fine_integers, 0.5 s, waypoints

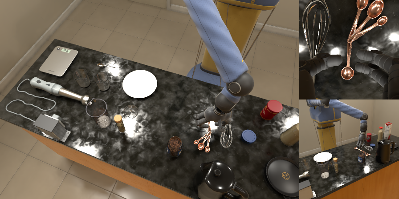R 908 31 51, -8 -2 -100, 33 -95 0, 28, tips 0 -26 159, 15 24 160, -15 24 160. Camera 1410 -53 1032, -46 -22 -86, -37 93 -4
90787,3059,5083,30844,5178,-1300,2753,0,-2567,15886,1517,2436,16029,-1517,2436,16029

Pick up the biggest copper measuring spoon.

91122,3354,540,30844,5173,-1307,2736,0,-2597,15900,1517,2426,16037,-1517,2426,16037
